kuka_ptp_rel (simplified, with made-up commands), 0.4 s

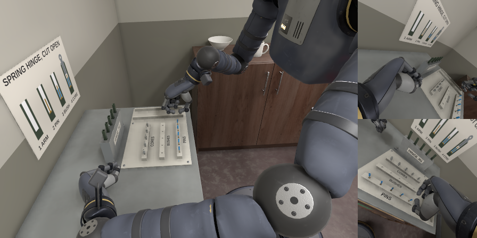R joints 9 24 -43 128 -4 -92 49, 412 -104 58, 0 0 -100, 100 -3 0, 3, tips 17 34 107, 18 60 108, 6 44 74, -10 40 66, -21 39 60. L joints 44 30 -51 46 135 -63 -26, 592 139 67, -37 -86 -34, -92 40 0, 0, tips 14 -39 123, 21 -48 125, 4 -49 125, -12 -51 122, -28 -53 110. Torso joints 790. Base. Camera 436 547 499, -4 -81 -58, -100 7 -3

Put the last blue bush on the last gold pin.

R: PTP_REL {A1 -0.12, A2 0.01, A3 -0.05, A4 -0.36, A5 -0.11, A6 0.44, A7 0.07}
